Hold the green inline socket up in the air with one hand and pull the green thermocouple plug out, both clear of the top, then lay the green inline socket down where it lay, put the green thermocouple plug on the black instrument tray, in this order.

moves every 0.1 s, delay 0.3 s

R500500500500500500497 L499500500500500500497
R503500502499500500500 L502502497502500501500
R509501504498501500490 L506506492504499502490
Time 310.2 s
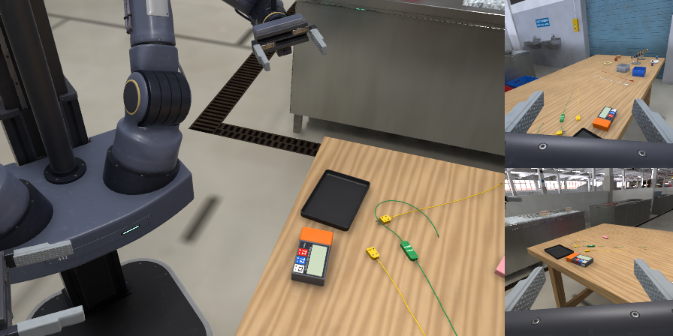C539 R442630354592507539539497408110e355563364 L521613477525507403404517476110e444564520

R519503508495501501500 L513513483508499503500
R530505511493502501490 L519520475512499504484
R537506513491502501500 L524525469515498506500
R539507514490503502492 L525526467516498507492
R539507515490503502500 L525527467516498506500
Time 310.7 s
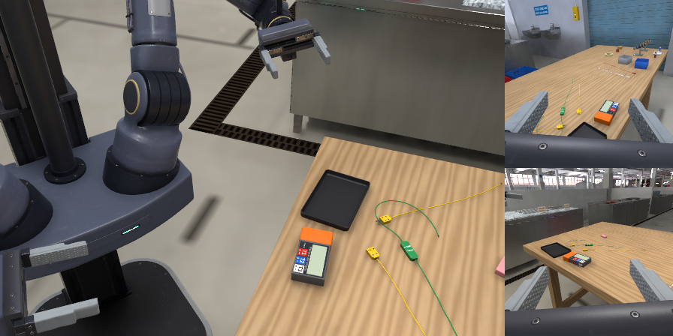C539 R448631356592510537538493408094e357563363 L525617471526517405404516477094e447562518

R540506516490503502493 L526528466517497506492
R539506515490503501500 L525526467517497506500
R539506515490503501492 L525526468517497506493
R539506515490503502500 L525526468516497507500
R540505515490503502492 L525526468517498507492
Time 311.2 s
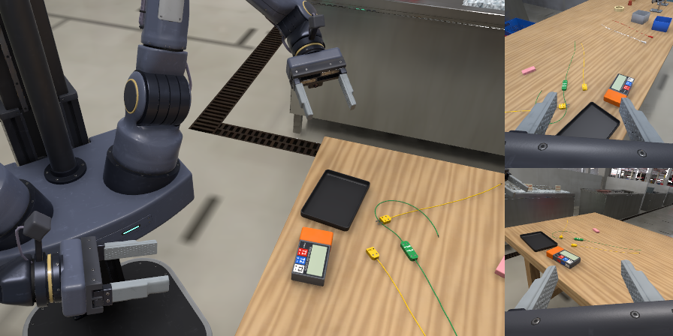C539 R470635364594519530534477409078e366564361 L540632453525548416403511477077e464554501

R540506514490503501500 L525526468517498506500
R539505514490503501493 L524525468516497506493
R539505515490503502500 L524525468516497506500
R539505515490503502492 L524525469517498506492e521520435
R539505514490503501500 L523524469517498506500e519526435
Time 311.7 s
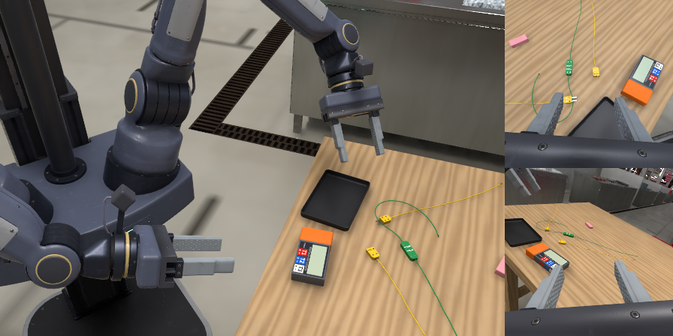C539 R492639372594526522531461413056e382566360 L554647435520574436403506476056e481552472

R539505514490503501493 L523523469516498506493e518532439
R539505514490503501500 L523523470516498506500
R537504514490503501500 L523523471515498506500
R530503511492502501500 L518518476512498504500
R521501508494502500500 L511512484509498503500
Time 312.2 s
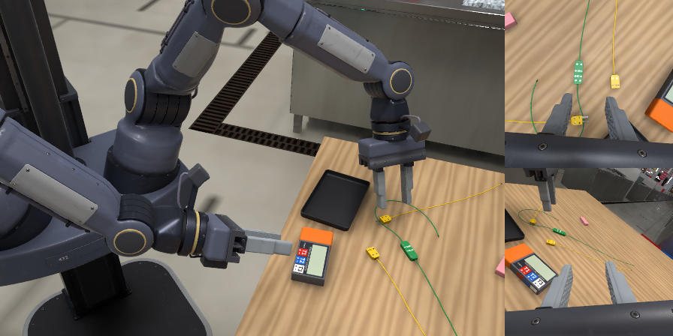C539 R514643380594532512528447420040e402567369 L568661418511593464404501474040e493564438

R510500503 L505505492505499501500
R503499502499500500497 L501501497502500500497
hold
hold
hold
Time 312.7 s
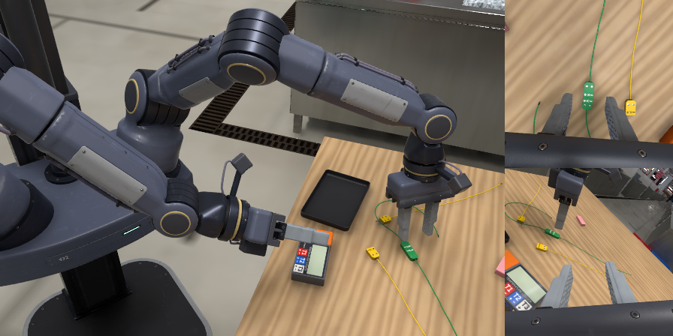C539 R527645385594534506527439425040e416569382 L575669408505598481404500471040e499580421

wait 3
R498498501 L499498501
L498497501
hold
R498499500
hold
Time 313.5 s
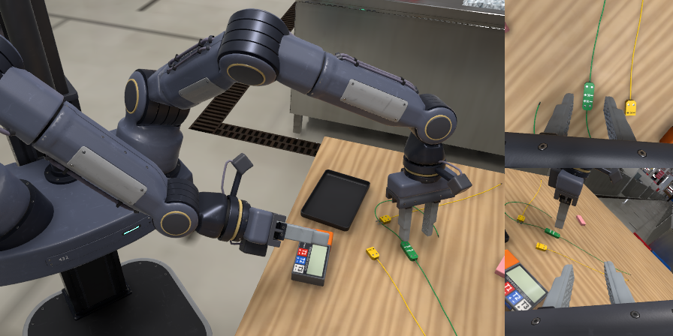C539 R527644384594534506527439425037e415569382 L575669408506598481404500471037e499580421

L499499500500500500496
L499503500
L499508499500500500495
L500515497500501500500
L501520496
L500520496
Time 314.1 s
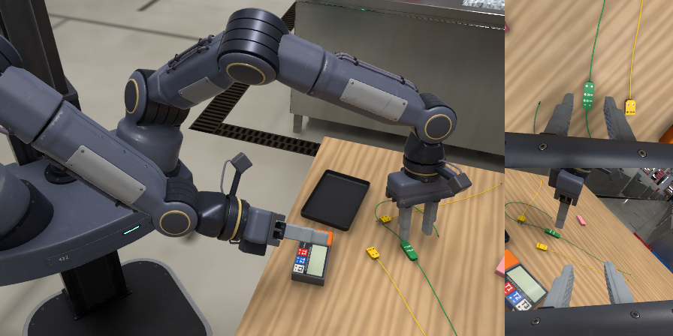C539 R526644384594534506527439425037e415569382 L575669408505598481404500471037e499580421

L500515497
L499510498
L499506499
L499503499499501499497
L499501500
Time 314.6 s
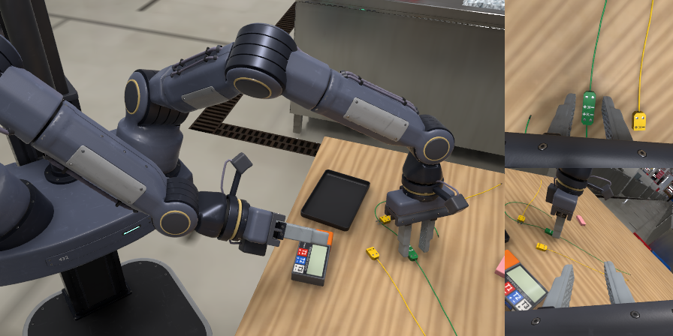C539 R526644384594534506527439425037e415569382 L576678406505598481404500472032e502585419

L499499500500500500500
L499499500500499500471
L499499500500500500500
hold
hold
